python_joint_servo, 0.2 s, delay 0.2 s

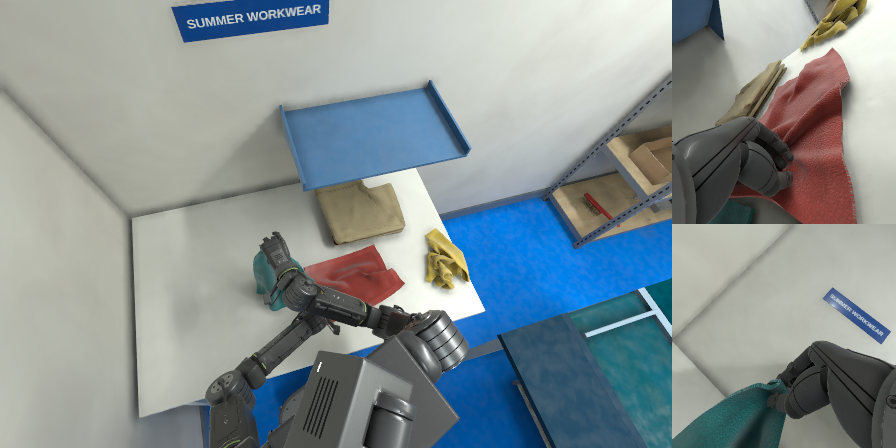R joints 13 10 -37 119 -39 -65 47, 540 -73 284, 67 -7 -74, 74 -8 67, 1, tips 13 24 105, 18 39 105, 5 37 104, -11 38 102, -23 65 92. L joints 37 3 -92 79 13 -38 35, 355 -186 14, 7 -10 -99, -47 87 -12, 8, tips 6 -29 103, 17 -50 105, 3 -49 105, -11 -44 102, -23 -46 92. Torso joints 851. Base. Camera 119 49 1214, 35 -32 -88, -59 -80 6
right.servo_j([0.220, 0.173, -0.649, 2.085, -0.683, -1.140, 0.812])
right.gripper.move(0.001)
right.move_thumb(0.013, 0.024, 0.105)
right.move_index(0.018, 0.039, 0.105)
right.move_middle(0.005, 0.037, 0.104)
right.move_ring(-0.011, 0.038, 0.102)
right.move_little(-0.023, 0.065, 0.092)
left.servo_j([0.640, 0.055, -1.599, 1.374, 0.229, -0.665, 0.606])
left.gripper.move(0.008)
left.move_thumb(0.006, -0.029, 0.103)
left.move_index(0.017, -0.050, 0.105)
left.move_middle(0.003, -0.049, 0.105)
left.move_ring(-0.011, -0.044, 0.102)
left.move_little(-0.023, -0.046, 0.092)
torso.move(0.851)
base.move(0.000, 0.000, 0.000)

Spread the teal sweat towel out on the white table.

right.servo_j([0.180, 0.195, -0.646, 2.105, -0.688, -1.131, 0.824])
right.gripper.move(0.000)
right.move_thumb(0.016, 0.058, 0.090)
right.move_index(0.015, 0.023, 0.096)
right.move_middle(0.004, 0.032, 0.101)
left.servo_j([0.648, 0.052, -1.607, 1.366, 0.252, -0.660, 0.595])
left.move_thumb(0.013, -0.028, 0.104)
left.move_index(0.017, -0.049, 0.105)
left.move_middle(0.003, -0.048, 0.105)
left.move_ring(-0.010, -0.045, 0.102)
